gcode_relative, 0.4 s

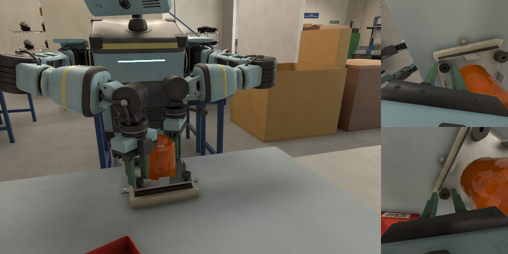R 519 -66 74, 0 0 -100, -62 79 0, 33. L 393 64 73, -1 -1 -100, 90 -44 0, 33. Base. Camera 1122 -93 404, -91 26 -31, 27 96 -1

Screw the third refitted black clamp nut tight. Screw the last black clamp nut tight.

T1 G91 G1 X0.1 Y-0.3 Z-0.1 A0.0 B0.0 C1.5 S0.0
T2 G91 G1 X0.2 Y-0.2 Z0.5 A0.3 B-0.1 C1.5 S0.0
